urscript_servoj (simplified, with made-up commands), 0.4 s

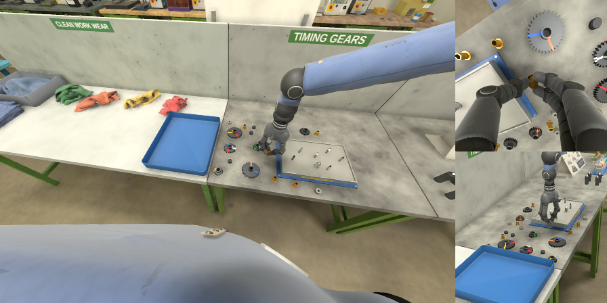R joints 108 19 -120 118 -61 4 115, 619 -14 89, 0 0 -100, 33 94 0, 4, tips 0 -14 176, 15 12 177, -15 14 178. Torso joints 710. Base. Camera 125 22 707, 55 21 -81, 35 -93 0
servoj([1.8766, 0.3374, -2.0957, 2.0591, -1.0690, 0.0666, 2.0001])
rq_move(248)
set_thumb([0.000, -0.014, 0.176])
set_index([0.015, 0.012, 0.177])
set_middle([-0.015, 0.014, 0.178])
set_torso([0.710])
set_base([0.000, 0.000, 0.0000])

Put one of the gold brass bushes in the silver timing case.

servoj([1.9396, 0.5002, -2.1690, 2.0791, -1.0609, 0.0866, 1.6910])
rq_move(255)
set_thumb([0.000, -0.006, 0.173])
set_index([0.015, 0.007, 0.175])
set_middle([-0.015, 0.007, 0.175])
set_base([0.000, 0.000, 0.0001])
